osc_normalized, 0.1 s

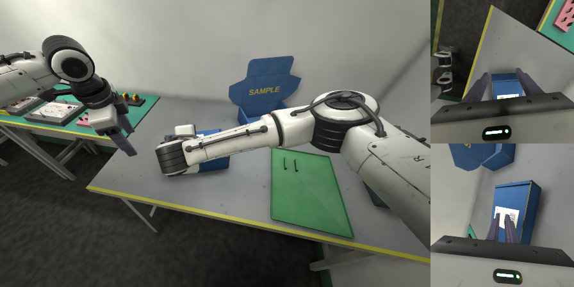R 545 60 139, 75 -8 -65, -66 -11 -74, 14. L 499 264 203, 17 3 -98, 93 33 17, 80. Base. Head 0 47. Camera 149 -1 562, 68 0 -73, -1 -100 0

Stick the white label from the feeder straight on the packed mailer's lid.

[0.120, 0.023, -0.012, 0.000, 0.000, 0.000, 0.78, 0.000, 0.000, 0.000, 0.000, 0.000, 0.000, -0.25, 0.000, 0.000, 0.000, 0.000, 0.000]
